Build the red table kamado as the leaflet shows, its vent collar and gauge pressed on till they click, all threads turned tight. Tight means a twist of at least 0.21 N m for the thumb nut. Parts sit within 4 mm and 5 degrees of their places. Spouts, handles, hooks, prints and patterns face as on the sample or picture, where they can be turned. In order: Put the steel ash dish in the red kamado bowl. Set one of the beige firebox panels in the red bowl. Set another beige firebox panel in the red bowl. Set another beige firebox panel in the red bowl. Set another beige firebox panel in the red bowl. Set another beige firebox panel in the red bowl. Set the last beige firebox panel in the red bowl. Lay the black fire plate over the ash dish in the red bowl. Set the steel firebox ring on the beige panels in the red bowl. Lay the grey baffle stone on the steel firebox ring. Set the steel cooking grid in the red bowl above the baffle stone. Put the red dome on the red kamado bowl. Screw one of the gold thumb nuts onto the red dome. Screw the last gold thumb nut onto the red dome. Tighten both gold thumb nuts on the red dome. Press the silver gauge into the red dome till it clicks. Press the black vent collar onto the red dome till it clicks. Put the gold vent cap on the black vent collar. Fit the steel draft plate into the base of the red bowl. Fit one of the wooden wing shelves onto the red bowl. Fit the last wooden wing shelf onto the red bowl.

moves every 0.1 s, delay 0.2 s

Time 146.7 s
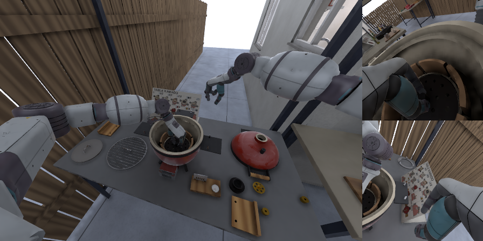C541 R548591402500600500432500573017t521532653i523584655m509554593e629538290 L497647370500600501415500552004t523459653i525425655m509444579e383567332 E516541

hold
hold
L500497500
hold
hold
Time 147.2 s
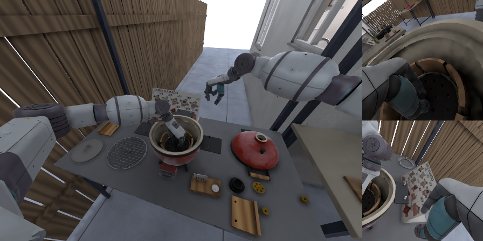C541 R548591402500600500432500573017t521532653i523584655m509554593e629538290 L497648370500600501415500552004t522459653i525425655m509444579e383567333 E516541

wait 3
L500500500t502489497i501511497
Lt499500500i500501500
Lt500501500i500499500
hold
Lt501500500i500499500
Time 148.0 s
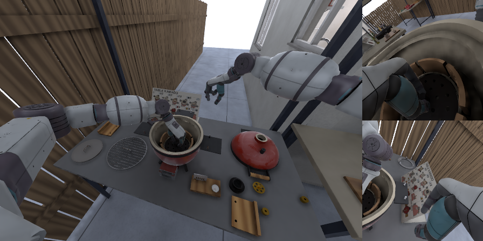C541 R548591402500600500432500573017t521532653i523584655m509554593e629538290 L497648371500600501415500552005t522460653i524425655m509444579e383567332 E516541

Lt501501500
Lt500504500i499495500m500500501
Lt500508499i499492499m500501506
Lt499506500m500502509
Lt499503500i499497500m500502509
Lm500500507
